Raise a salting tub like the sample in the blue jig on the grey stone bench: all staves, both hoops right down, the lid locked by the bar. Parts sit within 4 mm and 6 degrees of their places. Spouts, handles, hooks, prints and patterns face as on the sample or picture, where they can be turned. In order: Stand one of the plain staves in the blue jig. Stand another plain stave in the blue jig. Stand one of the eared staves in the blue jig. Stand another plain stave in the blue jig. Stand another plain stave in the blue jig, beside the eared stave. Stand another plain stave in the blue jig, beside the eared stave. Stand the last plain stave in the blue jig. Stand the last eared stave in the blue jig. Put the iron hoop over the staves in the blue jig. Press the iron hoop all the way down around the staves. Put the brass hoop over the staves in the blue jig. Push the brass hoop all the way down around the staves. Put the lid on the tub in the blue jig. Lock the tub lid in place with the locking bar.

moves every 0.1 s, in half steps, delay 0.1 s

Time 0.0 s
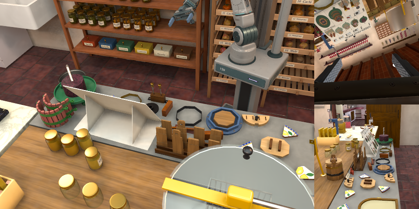C543 R512698634463507407587467463110e586630657

hold
B505500500
B518500500
B534500500
B545500501
B546500501
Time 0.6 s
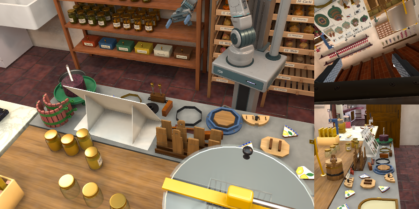C543 R504698624463507407587467463110e578630647

B538500501
B523500500
hold
hold
hold
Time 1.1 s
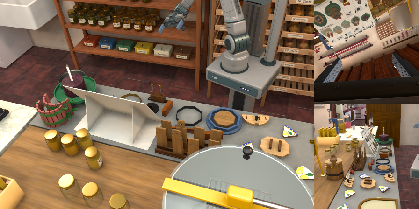C543 R497698615463507407587467463110e571630639

hold
hold
hold
R503502480502492507460
R507504455507484513460
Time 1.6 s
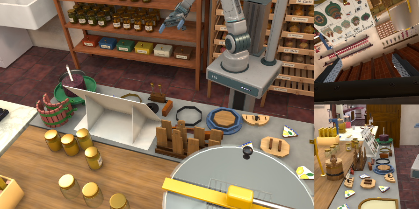C543 R498698614465506407588468465102e571630639

R510508426513474523460
R514510404517464531461
R515512393518458535500
R517514391517458536500
R517514391517460536500
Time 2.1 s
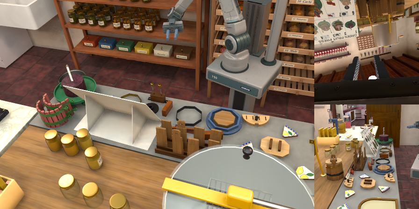C543 R501701589494515401600499494032e565629633

R516514395520460536500e481496472
R513514396521460534500
R513516396524462534500
R513518396528466535500
R512518397533470536500
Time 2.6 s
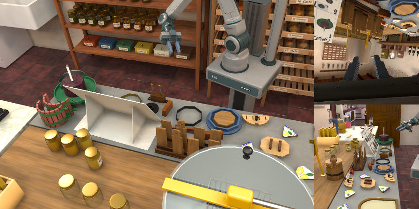C543 R505706560521538410590528533032e560627622

R509518401536472536500
R506518401537474534500
R506518401537474534500
R505516402536474536500
R504516404536476536500
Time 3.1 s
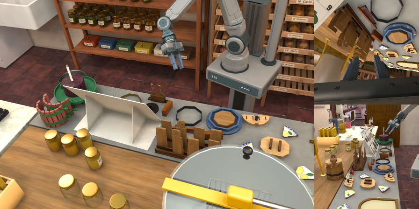C543 R507711532523573435565537566032e561624606

R504516404537478534500
R502514403540482534500
R498512405540488536500
R497510406540490536500
R499510408540492536500
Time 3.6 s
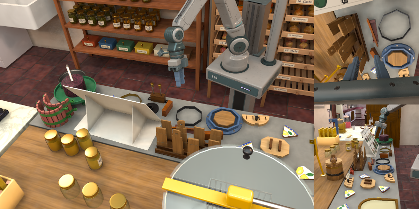C543 R507715506503595470542526587032e556626588

R499510408542494538500
R499508408542494538500
R496508411540494534500
R496508418535496530500
R498506440524498521500
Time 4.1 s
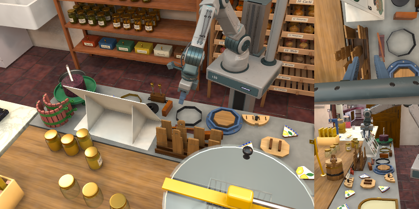C543 R506717481473596505531504595032e552638558

R501502466511500511500
R500500487503500505500
hold
hold
R499500502
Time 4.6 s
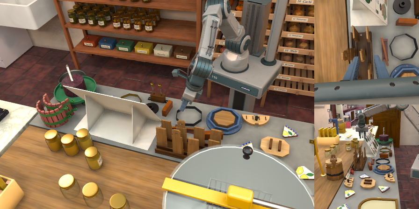C543 R507718476467594510531500595032e553641552

hold
hold
R491510505
R478524508
R462542513e472516501
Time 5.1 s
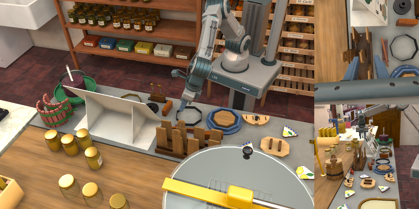C543 R505719477467594510531500595032e552641552

R451556517501500498500
R444562522
R444562522502500501500
R451556520
R460546515500500500500
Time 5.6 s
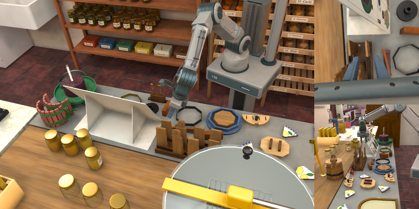C543 R490736482467594512531499595032e543648551

R470532512
R482518506
R493508502
hold
hold
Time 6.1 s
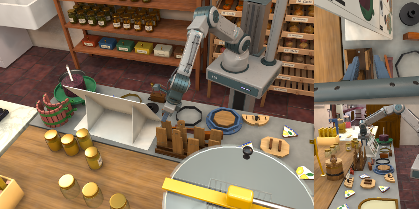C543 R486741484468594512531499595032e540650551

R501514498
R503530500
R503540500
R501540498
R500528500
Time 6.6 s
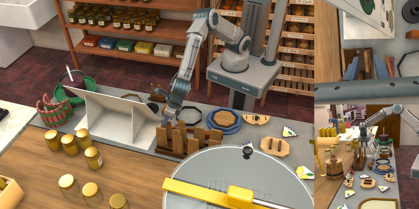C543 R486749484468594512531499595032e539653549

hold
hold
R500498500500500500468
R500500500
hold
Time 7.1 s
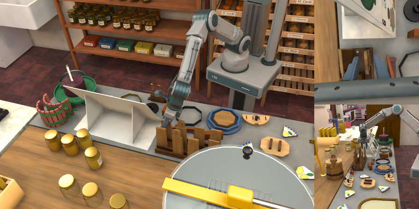C543 R486750484468594512531499595007e539653548

hold
R500498500
R500488500e497496508
R502474501
R505454504
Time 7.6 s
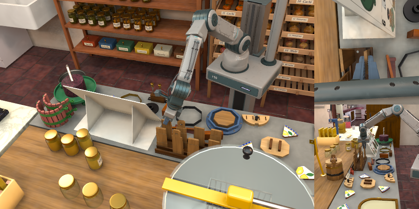C543 R486747484468594512531499595006e539652549

R517442508
R540454521
R564476535
R581492543
R587498545500502500500e544454535
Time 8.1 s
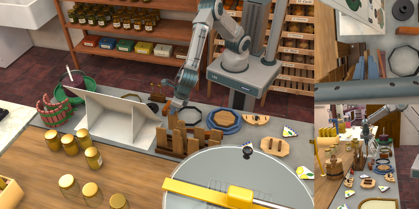C543 R499738491467594511531499595006e548641557

R588502546e544458535
R589504549e547462531
R593504547
R590502547501502498500
R587502548
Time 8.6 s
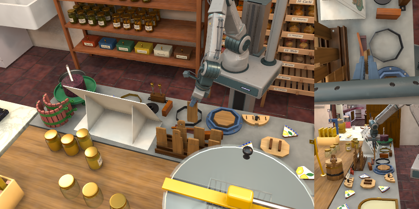C543 R524738504467594512532500595006e562630566

R588504546500502500500
R590504547
R590504547501502498500
R588504546501502498500
R584508545
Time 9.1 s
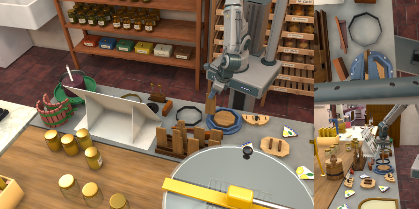C543 R548739517468594512534500594006e576624574

R579510542
R570512537
R549510525
R529506515501502498500
R512502507
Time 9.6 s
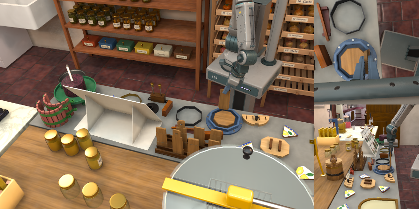C543 R564742525468594512534499594006e583621578

R503500502500500500500
hold
hold
R509498492
R517500485501498498500
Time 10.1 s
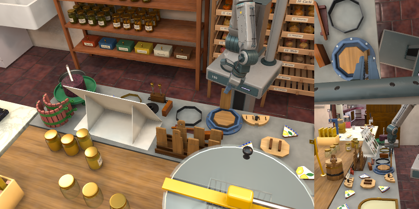C543 R565742525468594513534499594006e583621578

R514506488
R505512497
R500518500
R498522499
R498524499e480508480
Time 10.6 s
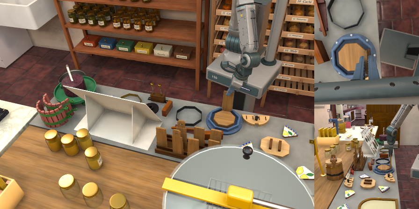C543 R567745523468594513533498594006e581623573

R500522500
R500512500
hold
hold
hold
R499500502500500500526
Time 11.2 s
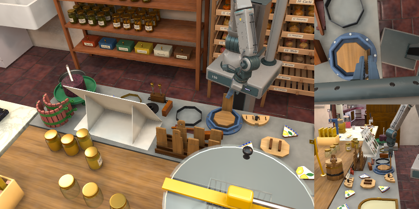C543 R567748523468594513533498594006e578624571

hold
hold
hold
R500498500
R500482500
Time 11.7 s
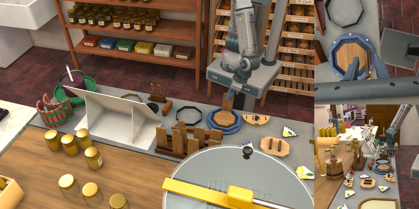C543 R567748523468594513533498594032e578624571

R498462499
R497440495
R488426486
R472444465
R455472444
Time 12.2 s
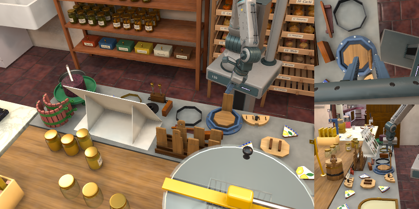C543 R564733519468594512533499594032e583621580

R441496429
R436506422
R438512421498500499500
R436516419e441538439
R434516418
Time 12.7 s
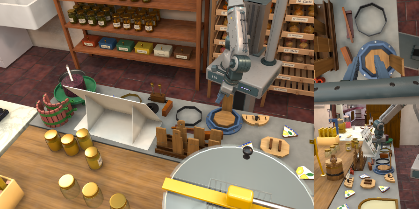C543 R547735499469594513534498594032e569629564

R434516418
R436514419
R436514422497500500500
R441514426
R447512435e465550454
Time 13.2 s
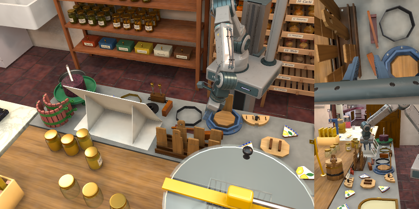C543 R530739477470594512534499594032e557642548

R463508453
R475506473
R490502490
R498500496
hold
